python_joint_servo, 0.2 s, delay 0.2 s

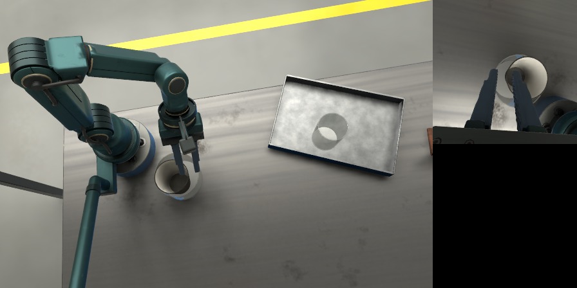R joints -10 -1 132 -29 62 -69, 177 -105 990, -8 -44 -89, -99 -6 12, 21. Camera 283 -277 1678, -6 30 -95, 99 -13 -10
arm.servo_j([-0.166, -0.021, 2.311, -0.498, 1.076, -1.204])
arm.gripper.move(0.021)

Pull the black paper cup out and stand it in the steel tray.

arm.servo_j([-0.165, -0.036, 2.334, -0.491, 1.094, -1.177])
